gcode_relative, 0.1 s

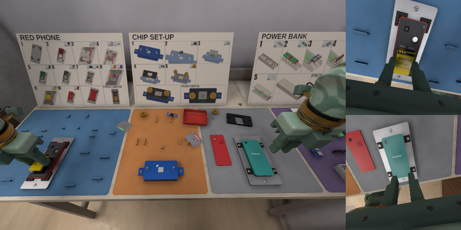R 360 -289 114, 0 0 -100, 2 -100 0, 21. L 351 409 48, 0 1 -100, 1 -100 -1, 32. Base. Head 0 48. Camera 174 0 451, 67 0 -74, 0 -100 0

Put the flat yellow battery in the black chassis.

T2 G91 G1 X-0.2 Y-0.7 Z-4.1 A0.0 B0.0 C0.0 S29.0
